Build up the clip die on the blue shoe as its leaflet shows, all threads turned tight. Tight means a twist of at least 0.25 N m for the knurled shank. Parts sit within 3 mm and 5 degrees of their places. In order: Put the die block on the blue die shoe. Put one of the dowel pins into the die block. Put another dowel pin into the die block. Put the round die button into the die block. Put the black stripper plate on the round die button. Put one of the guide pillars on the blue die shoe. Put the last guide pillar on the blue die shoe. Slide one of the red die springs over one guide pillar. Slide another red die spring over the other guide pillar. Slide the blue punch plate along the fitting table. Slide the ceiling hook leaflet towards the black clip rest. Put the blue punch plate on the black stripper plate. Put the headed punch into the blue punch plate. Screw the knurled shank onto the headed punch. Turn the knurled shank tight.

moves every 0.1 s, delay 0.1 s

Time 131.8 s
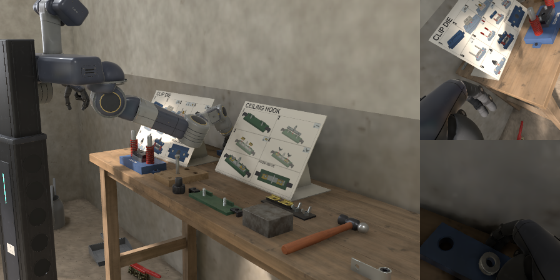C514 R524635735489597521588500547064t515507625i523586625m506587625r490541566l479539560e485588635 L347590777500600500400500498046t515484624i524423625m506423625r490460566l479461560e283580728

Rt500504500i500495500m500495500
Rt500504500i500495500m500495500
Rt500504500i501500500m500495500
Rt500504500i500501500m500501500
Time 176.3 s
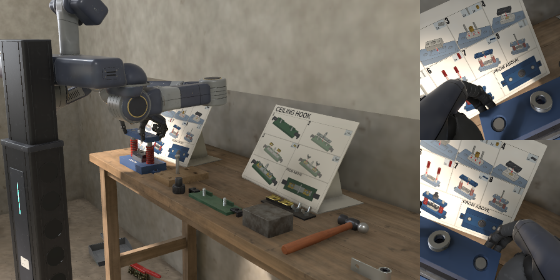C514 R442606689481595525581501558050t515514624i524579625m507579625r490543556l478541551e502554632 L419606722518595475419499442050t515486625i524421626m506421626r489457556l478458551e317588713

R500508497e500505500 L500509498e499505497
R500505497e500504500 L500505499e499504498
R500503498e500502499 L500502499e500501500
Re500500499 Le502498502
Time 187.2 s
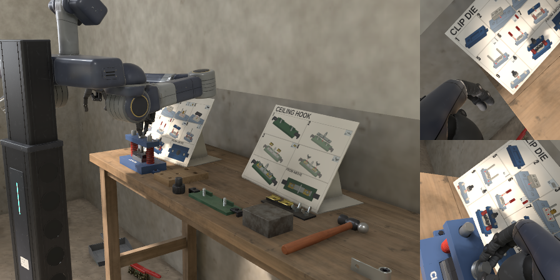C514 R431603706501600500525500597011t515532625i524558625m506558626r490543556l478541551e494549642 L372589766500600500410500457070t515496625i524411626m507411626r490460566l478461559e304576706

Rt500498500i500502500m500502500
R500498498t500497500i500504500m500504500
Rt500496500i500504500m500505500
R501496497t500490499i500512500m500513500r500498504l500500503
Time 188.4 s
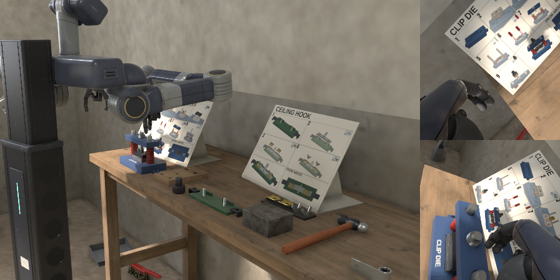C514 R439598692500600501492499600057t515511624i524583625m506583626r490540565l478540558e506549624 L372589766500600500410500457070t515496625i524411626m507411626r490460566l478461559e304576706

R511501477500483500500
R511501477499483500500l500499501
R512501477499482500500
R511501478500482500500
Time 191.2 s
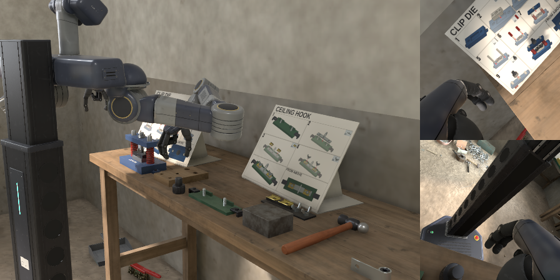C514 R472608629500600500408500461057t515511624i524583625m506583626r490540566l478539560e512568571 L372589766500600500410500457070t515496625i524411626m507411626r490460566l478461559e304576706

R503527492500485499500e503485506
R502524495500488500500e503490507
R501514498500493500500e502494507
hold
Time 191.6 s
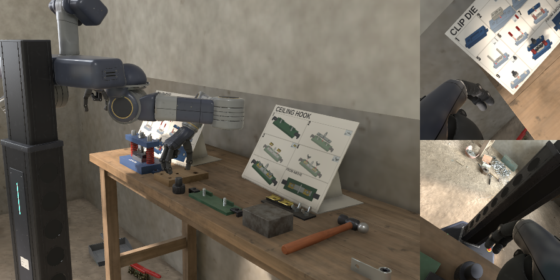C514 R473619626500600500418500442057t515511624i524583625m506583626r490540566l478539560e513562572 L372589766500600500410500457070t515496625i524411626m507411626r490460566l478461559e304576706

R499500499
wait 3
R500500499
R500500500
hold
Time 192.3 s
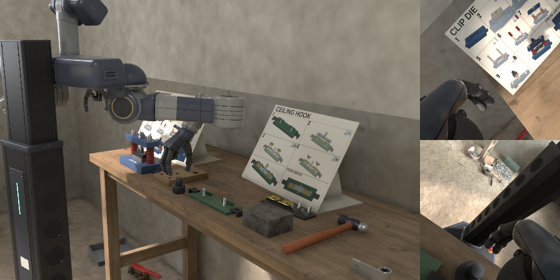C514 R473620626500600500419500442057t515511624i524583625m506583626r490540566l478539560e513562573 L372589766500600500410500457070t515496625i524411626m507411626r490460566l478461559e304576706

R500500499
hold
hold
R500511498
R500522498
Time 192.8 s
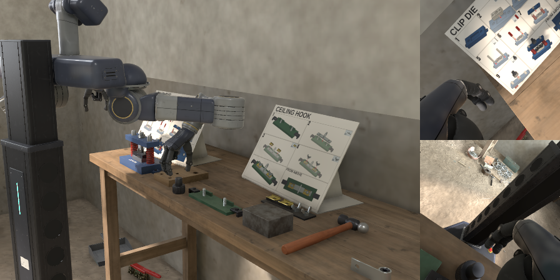C514 R473620626500600500419500442057t515511624i524583625m506583626r490540566l478539560e513562573 L372589766500600500410500457070t515496625i524411626m507411626r490460566l478461559e304576706

R500527499
R500526499e499513502
R500519499e500506501
R500512499
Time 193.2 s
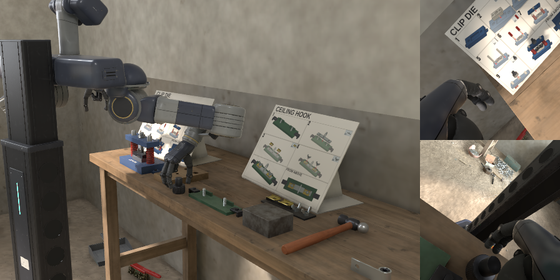C514 R473632626500600500419500442057t515511624i524583625m506583626r490540566l478539560e512568573 L372589766500600500410500457070t515496625i524411626m507411626r490460566l478461559e304576706

R499506499
hold
R500500499
hold
Rt500504500i500496500m500496500
Rt500505500i500495500m500495500
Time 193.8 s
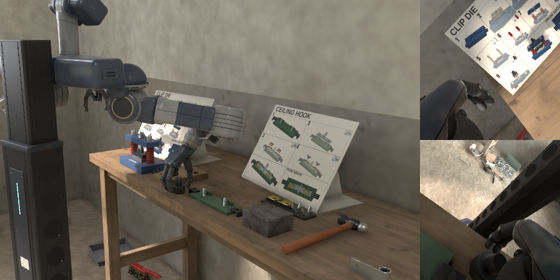C514 R473634626500600500419500442057t515511624i524583625m506583626r490540566l478539560e512570573 L372589766500600500410500457070t515496625i524411626m507411626r490460566l478461559e304576706

Rt500505500i500495500m500495500
Rt500504500i500495500m500495500
Rt500504500i500495500m500495500
Rt500504500i500495500m500494500
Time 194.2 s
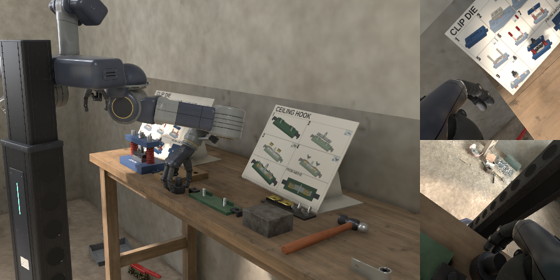C514 R473634626500600500419500442045t515516624i524577625m506577626r490540566l478539560e512570573 L372589766500600500410500457070t515496625i524411626m507411626r490460566l478461559e304576706

Rt500504500i500495500m500494500
Rt500504500i500495500m500498500
Rt500499500i500498500m500500499
Rt501511498i499495499m500493498r500500499l501501499
Rt502523494i498490497m500488496r500500497l501500497
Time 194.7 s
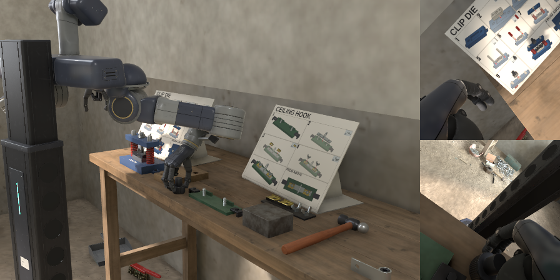C514 R473634626500600500419500442038t515519625i524571626m506572625r490540566l478539560e512570573 L372589766500600500410500457070t515496625i524411626m507411626r490460566l478461559e304576706

Rl501500497
R500498499t502522494i499489497m499488496r500500497l501500497
R499493499r500500497l501500497
R499487500t501522495r500500497
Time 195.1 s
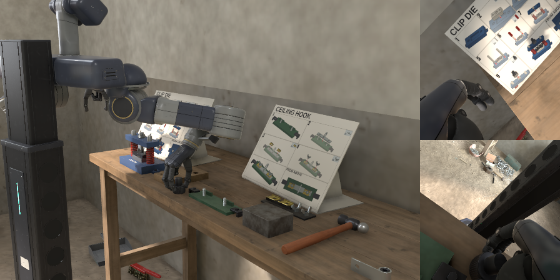C514 R474634626500600500419500442034t515521624i524570625m506571625r490540562l479539556e512569573 L372589766500600500410500457070t515496625i524411626m507411626r490460566l478461559e304576706

R498478503500501500500r500500497l500500498
R494470508t501523494i498488497m500487496r500501497l500500498
R489466519500502500500t502526493i498487497m500486496l500501498e505485523
R484466529500502500500t502529491i498485496m500484495r499501498e507483533
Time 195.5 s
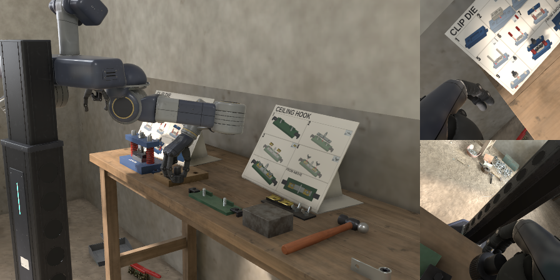C514 R472623629500600500418500443034t515521624i524570625m506571625r491541558l479539553e513566575 L372589766500600500410500457070t515496625i524411626m507411626r490460566l478461559e304576706

R480472537500502500500t502531490m500484494l500501499e506487542
R477477540500503500500r500501499l500501499e502491548
R477479541500503500500e499492548
R477480541501503500500e495492546
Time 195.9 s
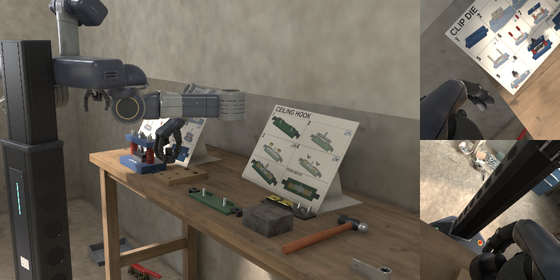C514 R463611646501600499416500446033t515522624i524570625m506571626r490542557l479541551e515560593 L372589767500600500410500457070t515496625i524411626m507411626r490460566l478461559e304576706

R477481542501503500500r499501499l500501499e492492546
R477481541501503500500e488491546
R478481541e485490544
R478481541501502500500e482489542
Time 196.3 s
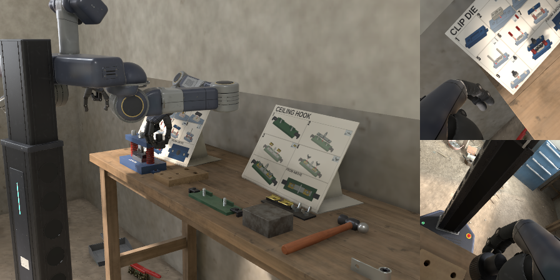C514 R452603665501600500413500450033t515522624i524570625m506571626r490542556l478542551e511556614 L372589766500600500410500457070t515496625i524411626m507411626r490460566l478461559e304575706

R477480541501503500500e479489541
R477480541500503500500e476489539
R478480541500503500500e473491538
R478481541501503500500e471492535
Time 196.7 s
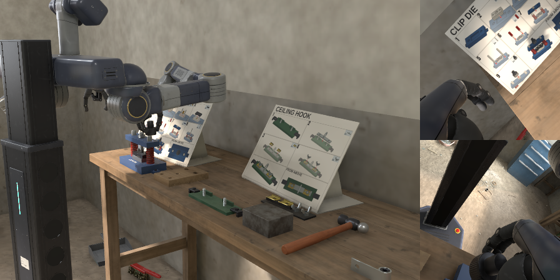C514 R442595684501600499412500453033t515522624i524570625m506571626r490542556l478542551e502551633 L372589766500600500410500457070t515496625i524411626m507411626r490460566l478461559e304576706

R477487541501502500500e467493534
R478495540501502500500e464496533
R484509530
R492521516501501500500
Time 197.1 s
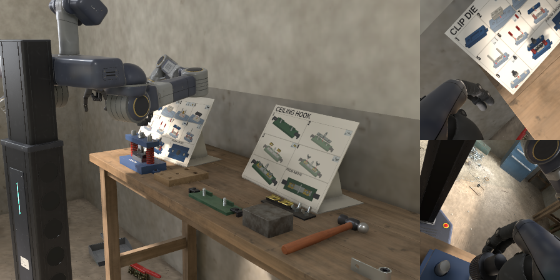C514 R432591703500600499410500457033t515522624i524570625m506571626r489542556l478542551e487549648 L372589767500600500410500457070t515496625i524411626m507411626r490460566l478461559e304576706

R498517505
hold
hold
hold
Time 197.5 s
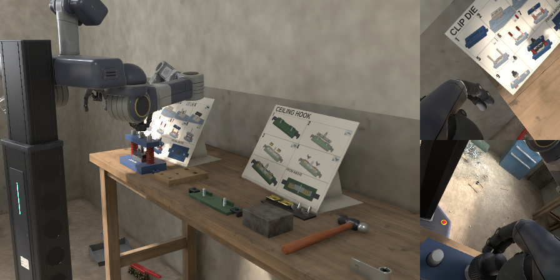C514 R431597706500600500410500457033t515522624i524570625m506571626r489542556l478542551e483552651 L372589766500600500410500457070t515496625i524411626m507411626r490460566l478461559e304576706

hold
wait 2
R501498498
hold
hold
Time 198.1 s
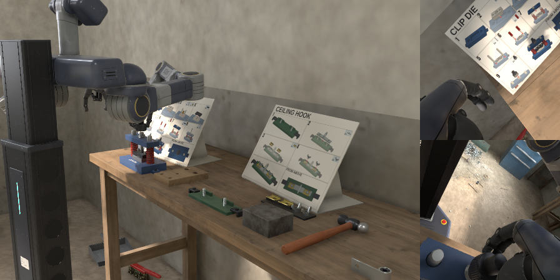C514 R431597706500600500410500457033t515522624i524570625m506571626r489542556l478542551e483552651 L372589766500600500410500457070t515496625i524411626m507411626r490460566l478461559e304576706

hold
R501500498501500500500
R501501497502500501500
R501502497
R500503498
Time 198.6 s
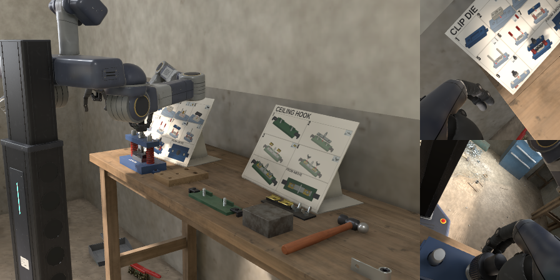C514 R431597705499600501410500457033t515522624i524570625m506571626r490542556l478542551e485552651 L372589766500600500410500457070t515496625i524411626m507411626r490460566l478461559e304576706

R499505499
R499506499
R500507498
R501508498
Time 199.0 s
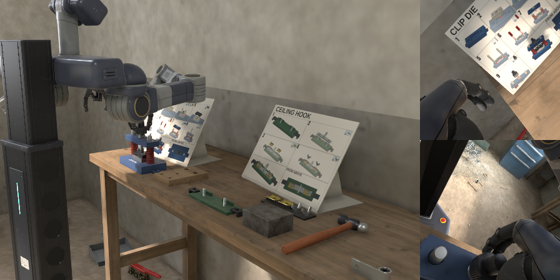C514 R431600706499600501410500457033t515522624i524570625m506571626r489542556l478542551e485554651 L372589766500600500410500457070t515496625i524411626m507411626r490460566l478461559e304576706

R501506498
R500503498
R500502498
hold
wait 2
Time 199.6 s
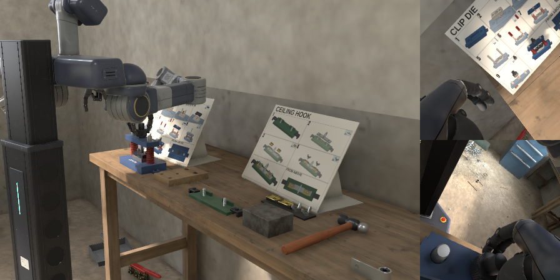C514 R431602705499600502410500457033t514522624i524569625m506570625r489542556l478542551e485556651 L372589766500600500410500457070t515496625i524411626m507411626r490460566l478461559e304576706

Re499507501
Re499513501
R500501498500504500500
R500501498500514500500e509512492
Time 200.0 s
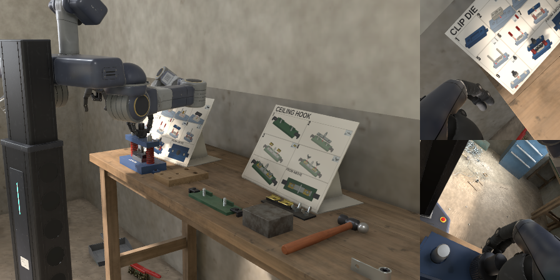C514 R431602705499600502409500458033t514521624i524569625m506570625r489542556l478542551e485558651 L372589766500600500410500457070t515496625i524411626m507411626r490460566l478461559e304576706

R500502499500526500500
R501502498500538500500
R501502498500546499500e530499469
R501502499500550500500
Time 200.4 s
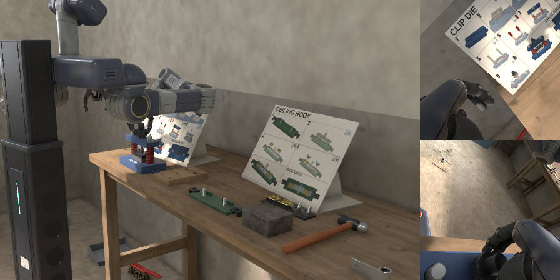C514 R431602705500600502400500502033t513522624i524569625m506571625r489542556l478542551e493562644 L372589766500600500410500457070t515496625i524411626m507411626r490460566l478461559e304576706

R501502499500549500500e521483473
R501502499500545500500
R501502499501542500500e506466486
R501502498501539500500
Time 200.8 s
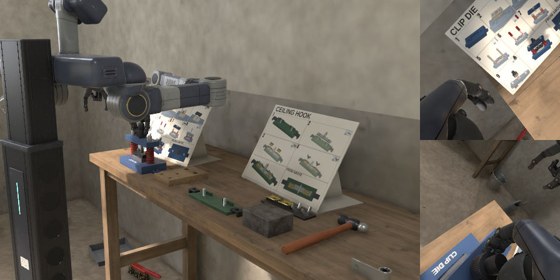C514 R430602706501600501425500566033t513522624i524569625m506571625r489542556l478542551e502555632 L372589766500600500410500457070t515496625i524411626m507411626r490460566l478461559e304575706

R501502498500538500500t505530490i498485496r500501500
R501502498499538500500e491483508
R501502498499541500500e489502517
R501502498500544500500
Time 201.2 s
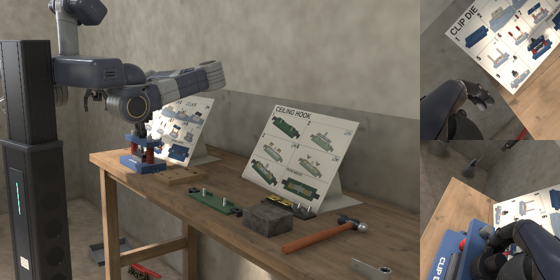C514 R430602706501600500474500596033t514522624i524570625m506571625r490543556l478542551e500542632 L371589766500600500410500457070t515496625i524411626m507411626r490460566l478461559e304576706

R501502497500547499500
R501502498499549499500
R501502498499550499500e461494534
R501502497500550499500e458492531
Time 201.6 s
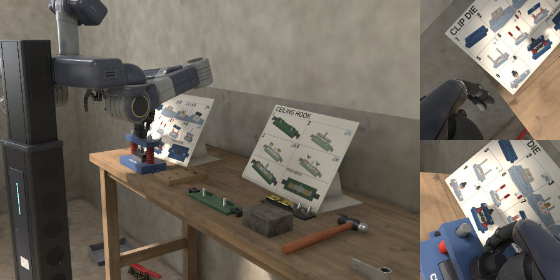C514 R431603706501600499543500590033t515522624i524570625m506571625r490543556l478542551e490540643 L372589766500600500410500457070t515496625i524411626m507411626r490460566l478461559e304576706

R501502497500550499500e458497528
R501502498499550500500e460504525
R501502497499541500500e467500517
R500501497499529499500e475497510
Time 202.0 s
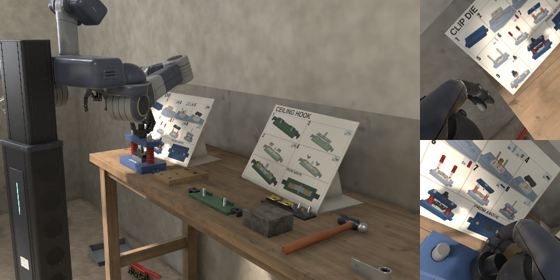C514 R431603706500600499593500538033t515522624i524570625m506571625r490543556l478542551e473539655 L372589766500600500410500457070t515496625i524411626m507411626r490460566l478461559e304576706

R500501497499516500500
R500501497500506500500
hold
hold
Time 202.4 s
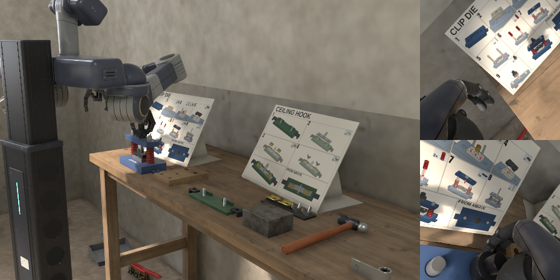C514 R431603706501600499598500518033t515522624i524570625m506571625r490543556l478542551e466538658 L372589766500600500410500457070t515496625i524411626m507411626r490460566l478461559e304576706

R500502497t503526492i497486496m500486495
Rt501511498i499494499m500494499
Rt500499500i500501500m500501500
Rt500498500i500502500m500502500
Rt500498500i500503500m500503500
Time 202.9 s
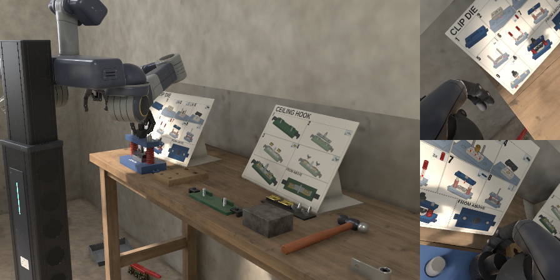C514 R431603706501600499598499518036t516521624i524571625m506572626r490543556l478542551e466538658 L372589766500600500410500457070t515496625i524411626m507411626r490460566l478461559e304576706

Rt500497500i500503500m500503500
Rt500495500i500506500m500505500r500498503l500499503
Ri500504500r500499503
Rt499498500r500498507l501498506
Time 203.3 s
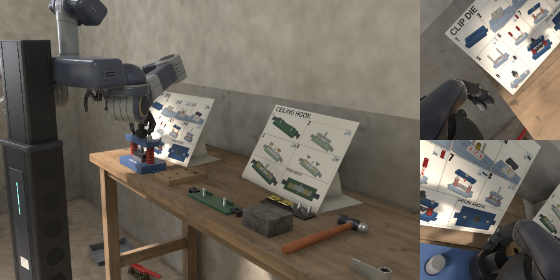C514 R431603706501600498598500518044t516517624i524576625m506576626r490543557l478541551e466538658 L372589766500600500410500457070t515496625i524411626m507411626r490460566l478461559e304576706

Rr500499505l501499503
Ri499500500r500500503
Rr500500502l500500502
Rr500500502
hold
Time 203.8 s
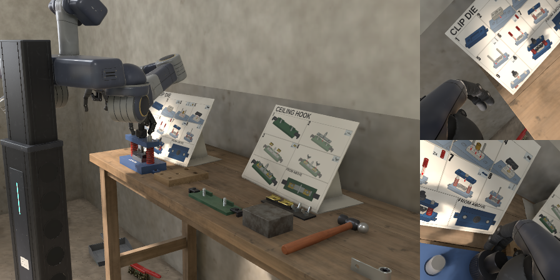C514 R431603706501600498598500518048t515515624i523578625m506578626r490541564l478540558e466538658 L372589766500600500410500457070t515496625i524411626m507411626r490460566l478461559e304576706

R500497499r500500501l500500502
R501496499r500499501
R501496498l501500501
R500497498500491500500
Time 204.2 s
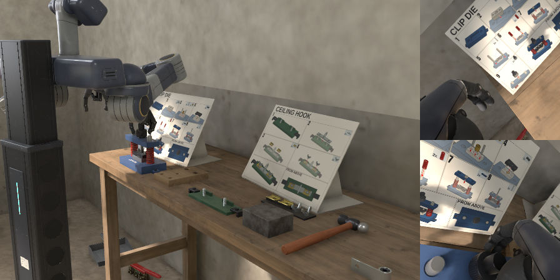C514 R431602706501600498598500518048t515515624i523578625m506578626r490540566l478540559e466538658 L372589766500600500410500457070t515496625i524411626m507411626r490460566l478461559e304576706

R500499499500479500500e512491492
R500500498500466500500
R500499498500455500500
R500499498500450501500e538494474
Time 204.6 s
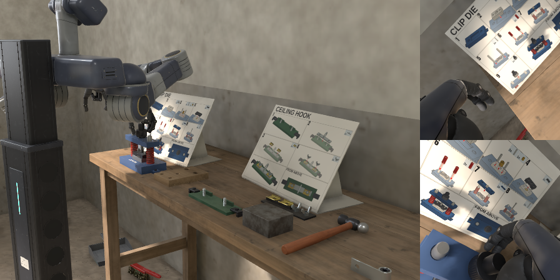C514 R431602706501600498584500555048t515515624i523578625m506578626r490540566l479540559e472535654 L372589766500600500410500457070t515496625i524411626m507411626r490460566l478461559e304576706

R500499498500450501500
R500499498500450500500e539503469
R500500499500450500500
R500499499501453501500e532515471
